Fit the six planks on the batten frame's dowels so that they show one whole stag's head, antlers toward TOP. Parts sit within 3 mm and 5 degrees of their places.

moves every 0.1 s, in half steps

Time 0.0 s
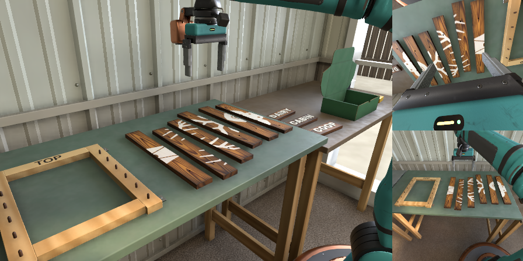C524 R508544450500600500423500436110

R503498500500500500460
R503502500500500500460
R500508500500500500460
R494528501
R487556503
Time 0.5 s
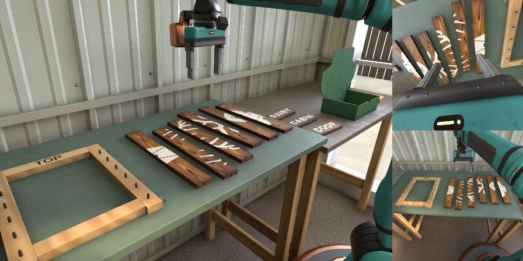C524 R507546450500600500423500436087

R481590505500502500481
R475614508
R471628507500504500500
R471632507
R472630506
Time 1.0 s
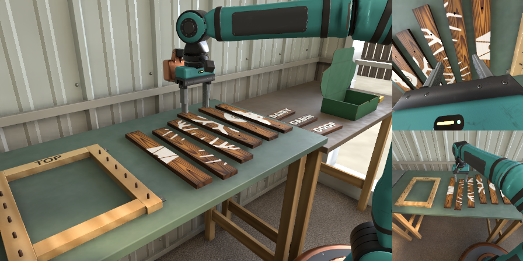C524 R501572451501600500422501438068

R477624507500502503500
R481610505
R489592504
R494568501500502500500
R499542502
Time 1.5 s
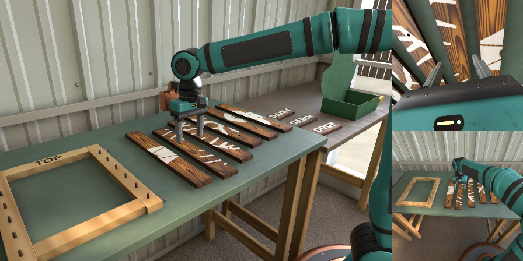C524 R496599452501600500421500439068

R500516500
R503502500
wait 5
R503496500
R506496499
hold
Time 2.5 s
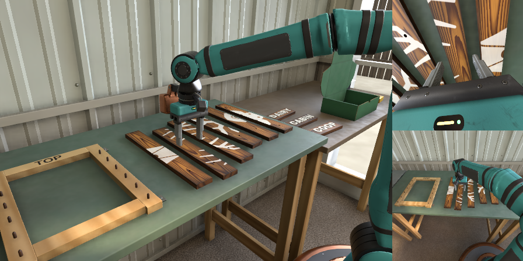C524 R496600452500600500421500439068

hold
hold
R500510500
R500524500
R501532498500498500500
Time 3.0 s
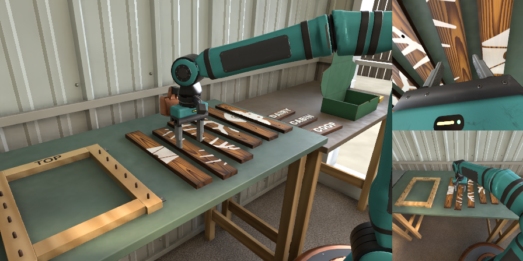C524 R496603452501600500421500439068

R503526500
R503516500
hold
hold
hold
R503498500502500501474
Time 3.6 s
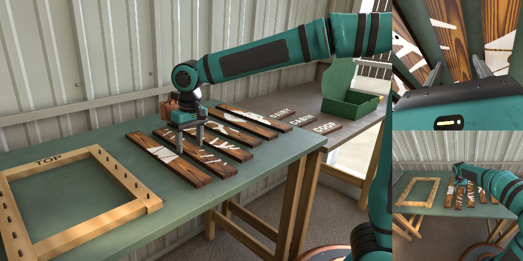C524 R497606452500600500421500438068

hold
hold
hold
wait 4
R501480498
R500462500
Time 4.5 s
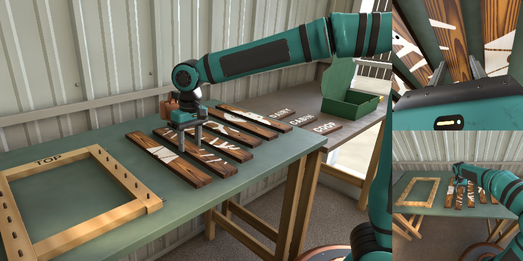C524 R496605452500600501421500438053

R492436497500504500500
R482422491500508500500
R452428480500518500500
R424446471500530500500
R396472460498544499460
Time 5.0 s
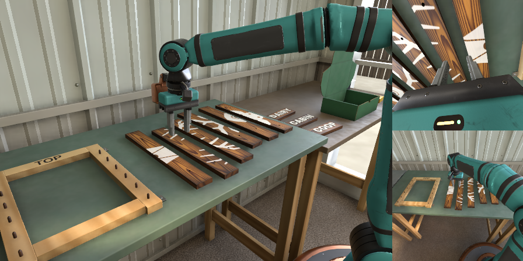C524 R486590449500600501414501450042

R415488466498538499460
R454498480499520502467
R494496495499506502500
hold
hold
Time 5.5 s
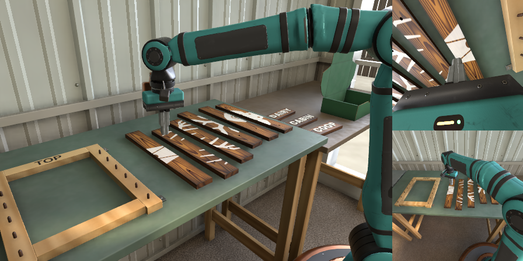C524 R478590445500600500408500462000

hold
R514498504500496500540
R530500510500490500540
R560504523500478500540
R582512532500468500540
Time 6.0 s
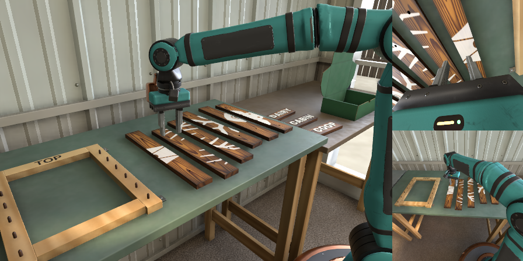C524 R484591448501600500411500454050

R586524533500464500527
R576534529500468500500
R547542519500478500500
R525540510
R509526502500496500500
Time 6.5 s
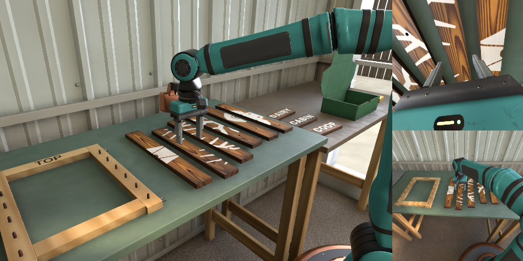C524 R496598453500600500422500438068

hold
hold
hold
R503516500502498501500
R503532500
R503538500500498500500
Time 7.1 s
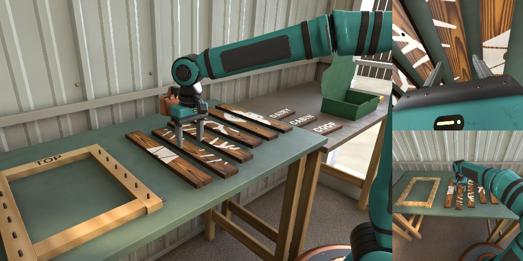C524 R497603453500600500422500437068

R501528498
R503518500
R503508500
hold
hold
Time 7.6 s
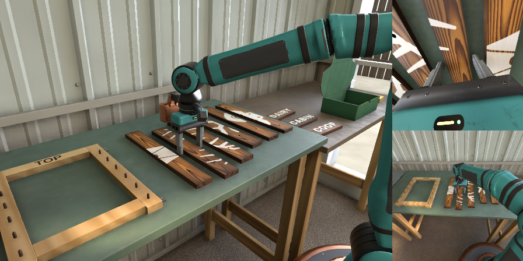C524 R497607453500600500423500437068

R501498498500500500474
hold
hold
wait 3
R503480500
R500460500
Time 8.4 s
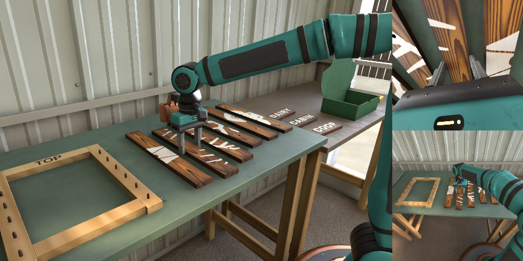C524 R496607453501600500423500437053

R493434496502502501500
R482422490500506500500
R454426481500518500500
R424444470500532500500
R397470461500544500500
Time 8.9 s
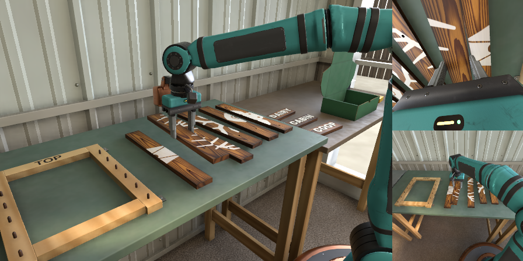C524 R491593450500600500418500442053

R383486452499552502500
R377496450499558502500
R374498448499560502500
R373498450500560500500
R376496450500560500500
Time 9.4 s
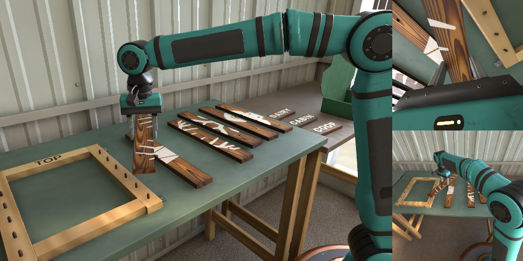C524 R460591438500600500401500488053

R375496450500560500500
R375496449500560502500
R376498449500560502500
R376498450498562502500
R376498449498562501500
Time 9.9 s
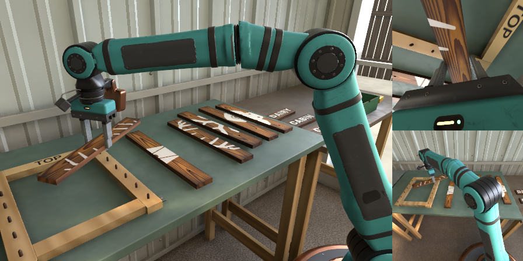C524 R433591428500600501405500531053

R379498453498560501500
R391504455500556500500
R410512463501550502500
R432522472500540503500
R456526481499528501500
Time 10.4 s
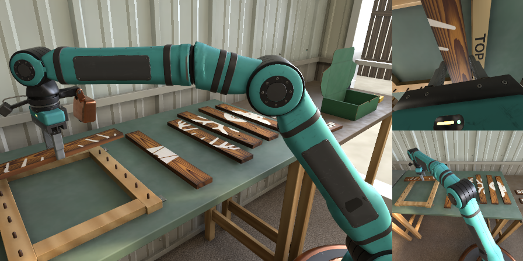C524 R406594417500600500431500572053

R477522489499516501500
R491514495
hold
hold
hold
R502500501
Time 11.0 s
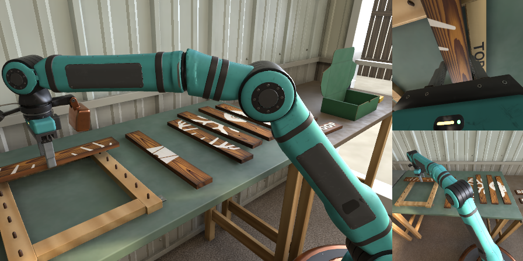C524 R403598416500600500436500577053

R499504502
R499506502
R500504500
R503502500
R503504500
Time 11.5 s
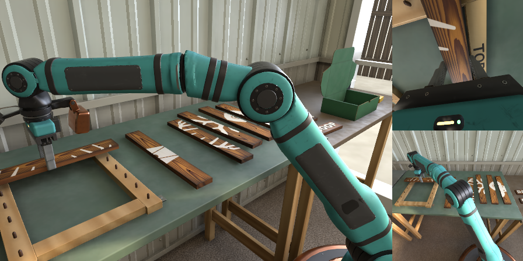C524 R402599416500600500436500577053

R503506500
R503508500
R503508500
R503508500
hold
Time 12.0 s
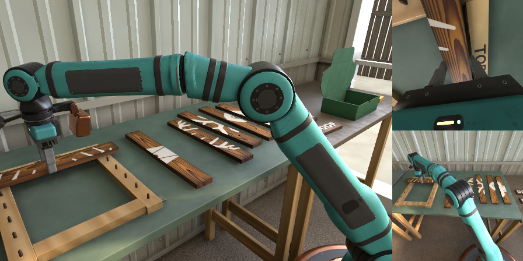C524 R402602416500600500436500577053

hold
hold
R503498500500500500510
hold
hold
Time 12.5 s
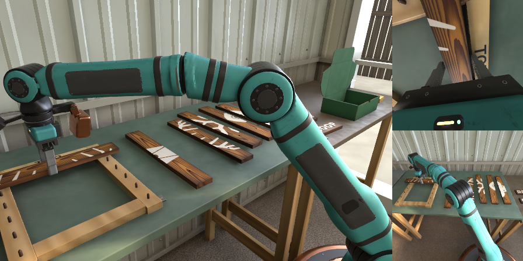C524 R402603416500600500436500577063

hold
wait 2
R503482500500500500504
R506466502500498500500
R521448509500492500500
R540440521500486500500
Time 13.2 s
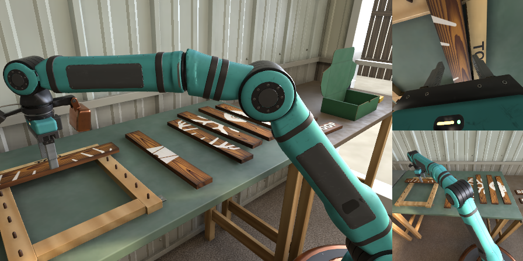C524 R403598416500600500435500576067

R569450536500474500500
R596468549500464500500
R615486560500454500500
R624492564500450500500
R628498566500448500500
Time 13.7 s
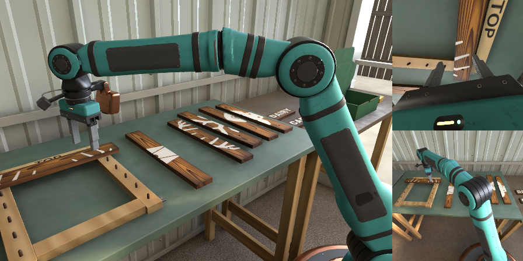C524 R427592429500600499413500550067

R630498567501450502500
R630498568503450501500
R629496569502450499500
R628498568502448499500
R627498568500448500500
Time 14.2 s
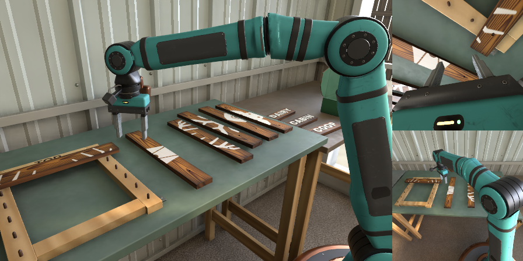C524 R456592445500600500401500511067

R630496567500448500500
R629496568500450500500
R629498568502450500500
R628498567502450500500
R626498566502448498500
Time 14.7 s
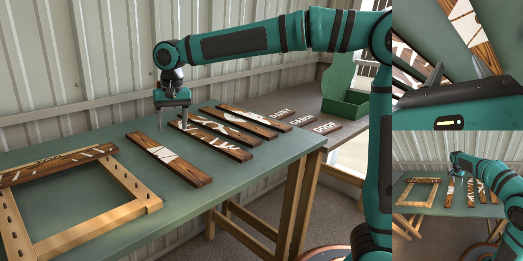C524 R485592461499600499405499470067

R624500564501448498500
R611508559501452498500
R597516551500458500500
R573526538502466501500
R550532525502476501500
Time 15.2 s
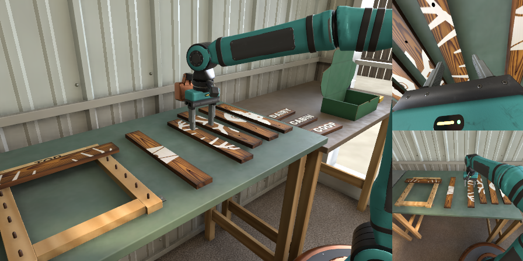C524 R508596473499600499420499440067

R528528513501486498500
R512520507501494498500
hold
R501502498
hold
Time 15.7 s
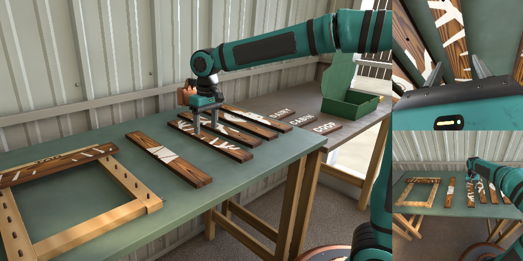C524 R510600474500600500423500436067

hold
hold
R501510498
R501524498
R501532498500498500500
R502528501
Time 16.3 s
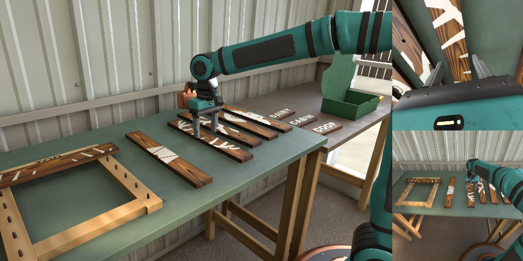C524 R510603474500600500423500436067

R503516500
R503506500
R501500498
hold
R501498498500500500474
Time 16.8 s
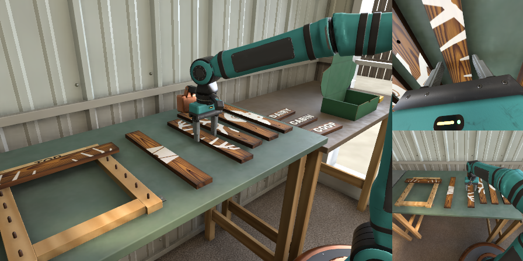C524 R510606474500600500423500436067

hold
hold
hold
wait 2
R503480500
R500460500
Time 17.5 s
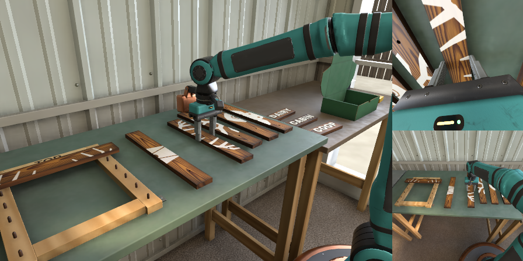C524 R510606474500600500423500436053

R494434495500498500500
R483424486500494500500
R458430469500484500500
R433446452500472500500
R409470436500460500500
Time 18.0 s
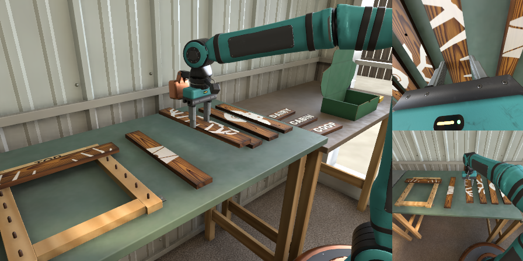C524 R503592469501600500430501429053

R397486427499452501500
R391496422498448501500
R388498421498448501500
R388498418498448501500
R389498419499446503500
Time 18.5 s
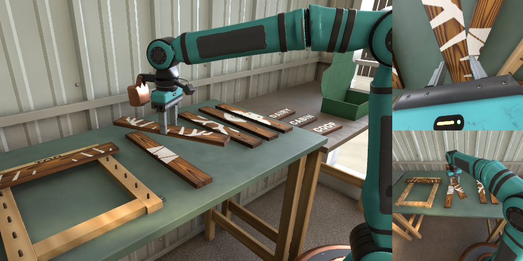C524 R480590454501600500460501409053

R389496421499446503500
R390496422499446502500
R389498422498446500500
R389498420498446500500
R388498420500446500500
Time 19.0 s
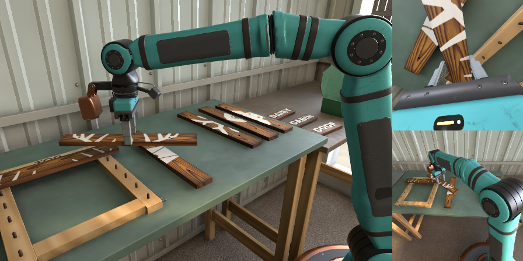C524 R451590434501600500507500400053

R389498420500446502500
R391498422500446502500
R395498425498448501500
R405504432497450501500
R418514442499454502500
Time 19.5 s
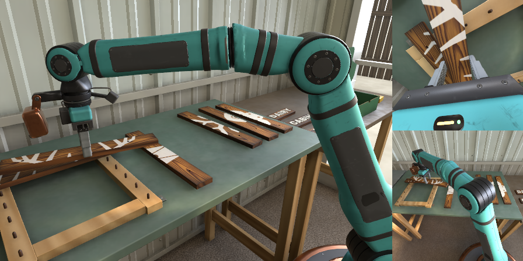C524 R426591416500600500548500412053

R440522456500464500500
R461526472500476500500
R479522485499486502500
R492516494
hold
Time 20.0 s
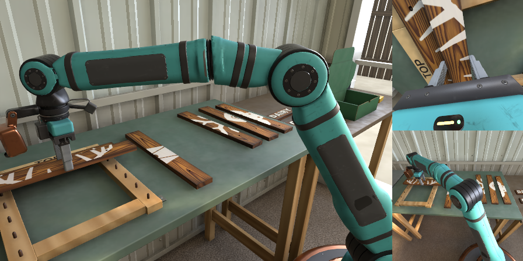C524 R416596409500600500564500423053

hold
R503496500
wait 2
R503498500
R504502501500498500500
R504504501
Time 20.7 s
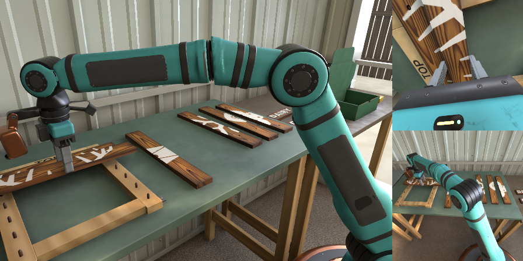C524 R417598409500600500564500423053

R502504501
R502504501
R503504500
R503504500
R503504500
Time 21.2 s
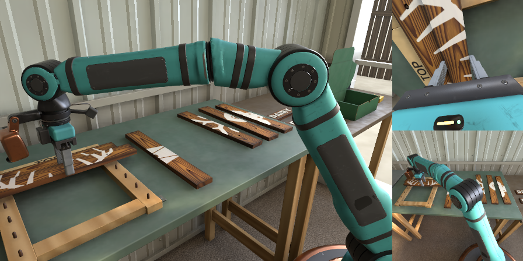C524 R416599410500600500564500423053

hold
hold
hold
R503498500500500500510
hold
hold
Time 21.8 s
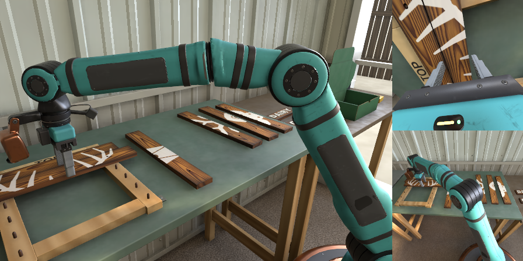C524 R416600410500600500564500424063

hold
hold
hold
R503486500500500500504
R506474502500502500500
R518458513500506500500
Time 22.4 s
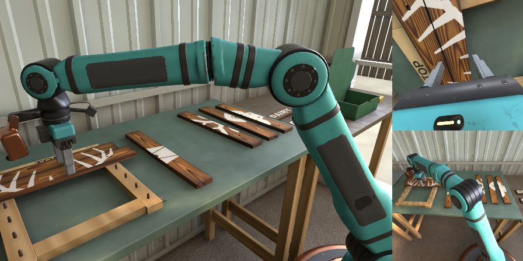C524 R417598410500600500564500423067

R535452527500514500500
R562460548500524500500
R582476567500534500500
R600490584500540500500
R609496590500544500500
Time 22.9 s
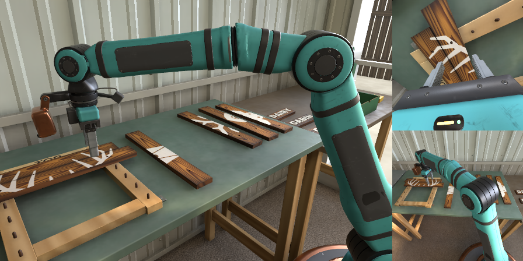C524 R433592424500600500544500410067

R612498592500544500500
R612498592500544500500
R611498593500544500500
R611498592502546499500
R611496593502546498500
